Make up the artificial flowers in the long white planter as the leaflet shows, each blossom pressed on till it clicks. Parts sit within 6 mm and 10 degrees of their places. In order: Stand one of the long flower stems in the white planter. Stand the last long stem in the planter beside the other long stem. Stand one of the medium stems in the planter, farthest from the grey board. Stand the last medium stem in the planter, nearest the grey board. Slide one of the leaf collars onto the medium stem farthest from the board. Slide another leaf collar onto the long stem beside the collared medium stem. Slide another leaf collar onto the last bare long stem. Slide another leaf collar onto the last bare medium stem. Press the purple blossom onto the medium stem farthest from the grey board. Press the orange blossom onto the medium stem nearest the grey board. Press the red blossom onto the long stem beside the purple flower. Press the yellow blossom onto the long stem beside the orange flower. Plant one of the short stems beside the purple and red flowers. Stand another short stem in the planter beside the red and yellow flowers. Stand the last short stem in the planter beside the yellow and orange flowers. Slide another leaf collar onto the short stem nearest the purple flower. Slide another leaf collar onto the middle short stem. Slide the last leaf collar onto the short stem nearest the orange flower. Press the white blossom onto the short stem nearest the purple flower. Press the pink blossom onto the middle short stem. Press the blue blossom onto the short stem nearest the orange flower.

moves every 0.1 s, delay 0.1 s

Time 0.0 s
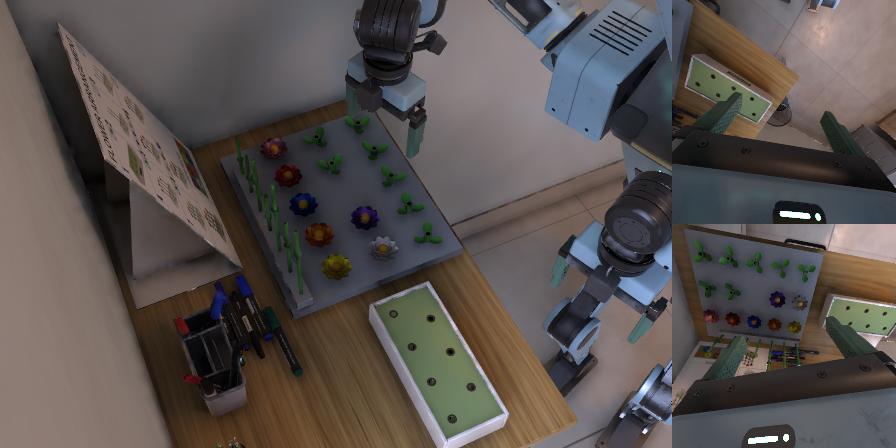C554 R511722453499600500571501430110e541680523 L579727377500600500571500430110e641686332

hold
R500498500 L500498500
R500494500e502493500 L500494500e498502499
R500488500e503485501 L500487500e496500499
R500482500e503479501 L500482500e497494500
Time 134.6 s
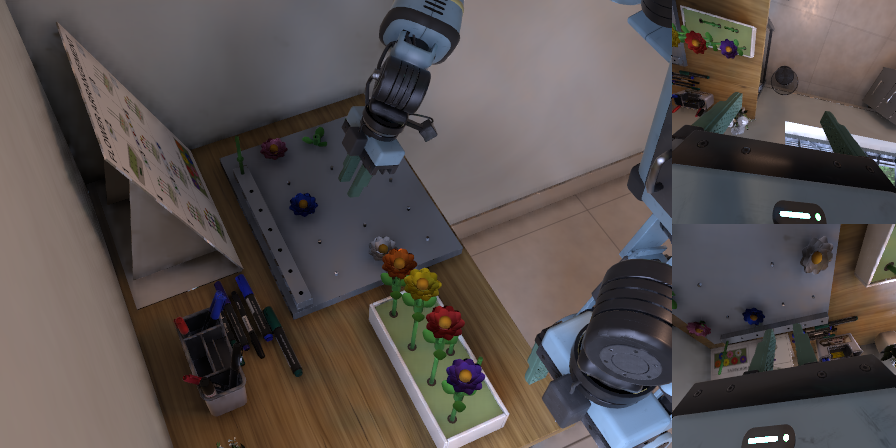C554 R493755457463592485540501408026e550679527 L549680318499600500541500409110e619645292

R466503538
R465503538
R464504538e500497500
R462505536e496498495
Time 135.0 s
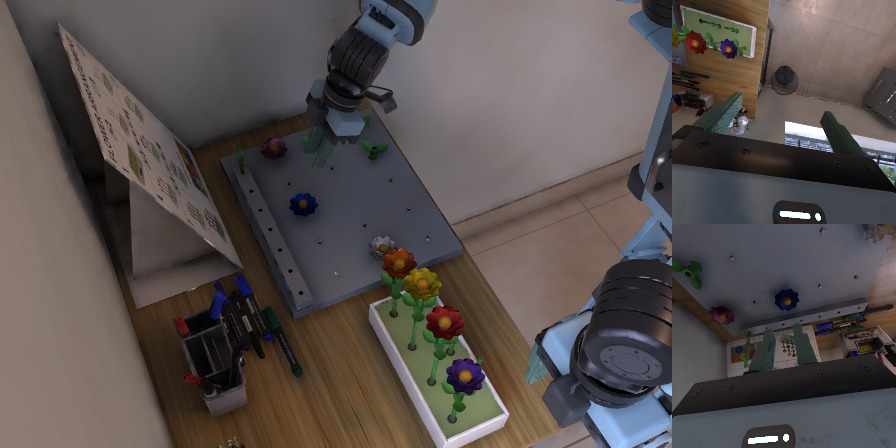C554 R478757474464592485540500408026e552678529 L549681318499600500541500409110e619645292

R460505532
R459509527
R457510521
R463509510
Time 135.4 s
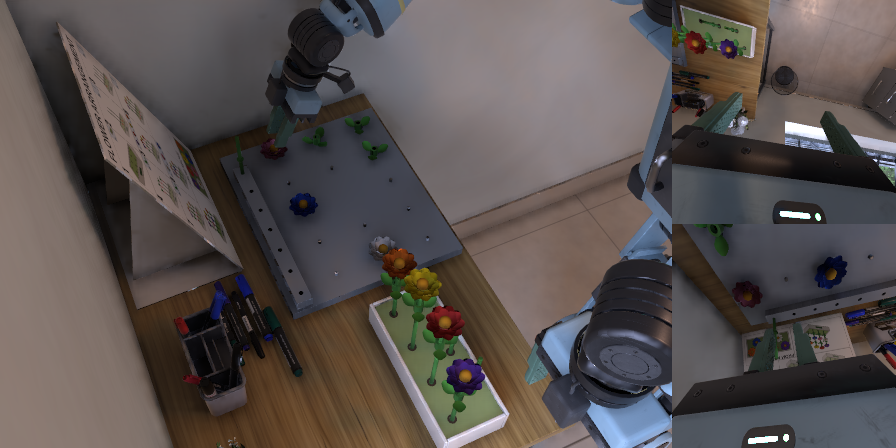C554 R460760487464592484540500408026e547682522 L548681318499600500541500409110e619645292

R473508501
R486504497501500501500
R496501498
hold
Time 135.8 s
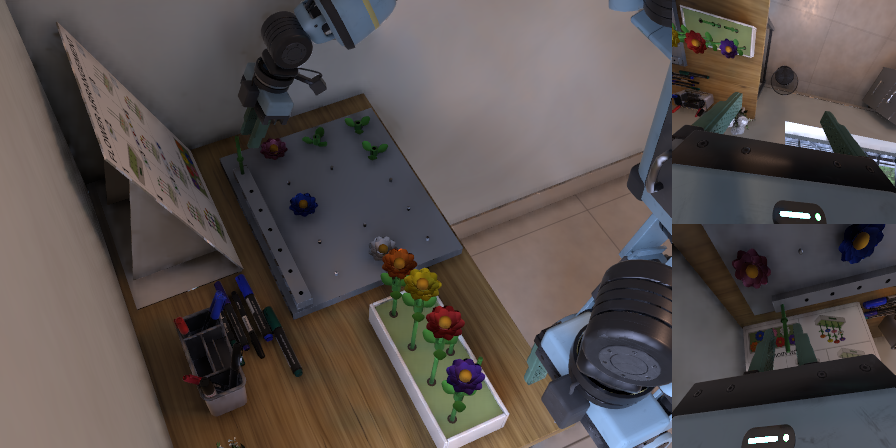C554 R453762487464592485540501408026e543685515 L548681318499600500541500409110e619644292

hold
R493505497
R486510494
R485510492
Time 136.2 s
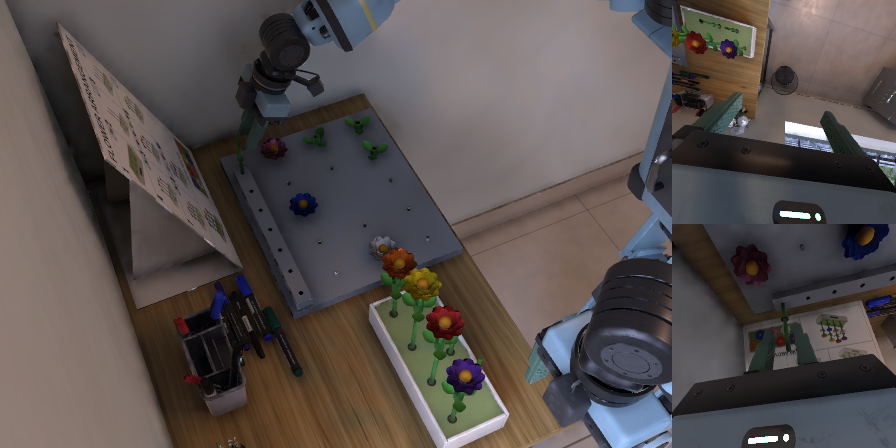C554 R450764485464592485540500408026e541687510 L549680318499600500541500409110e619644292

R488506495
R494503497
hold
hold
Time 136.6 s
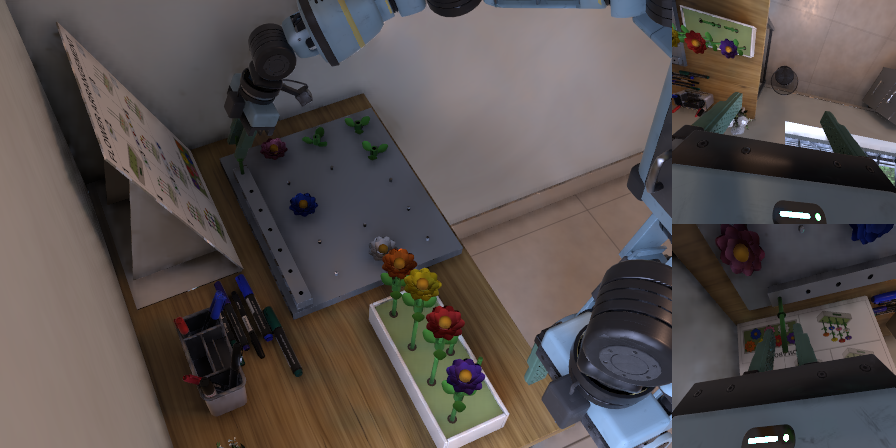C554 R447766484464592485540501408026e539689504 L549680318499600500541500409110e619644292

hold
R499500500500500500474
hold
R500500500
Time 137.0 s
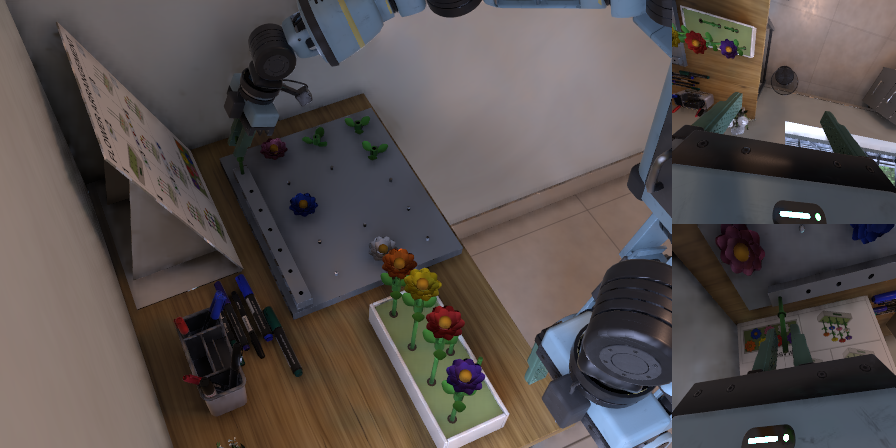C554 R447766484464592485540501408006e538689504 L548681318499600500541500409110e619644292

hold
R500499501
R500493500
R500485500
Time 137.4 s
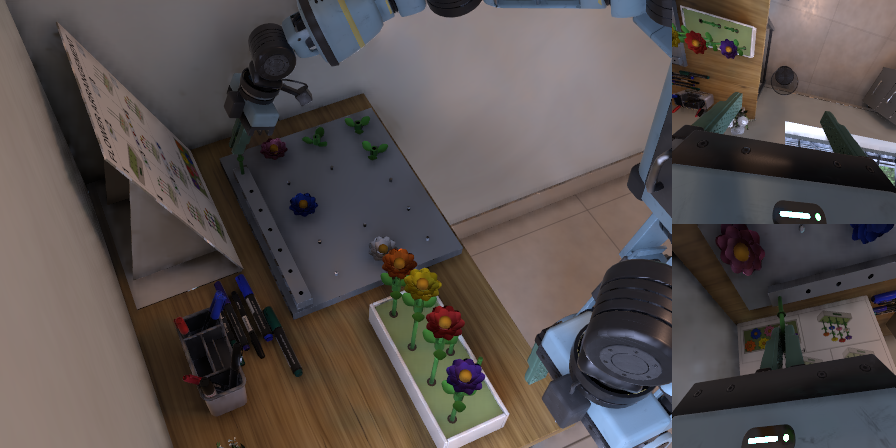C554 R447765484464592485540501408006e539689505 L548681318500600500541500409110e619645292

R500475500
R502466499e501479514
R510464493e505476521
R520467485e509478525
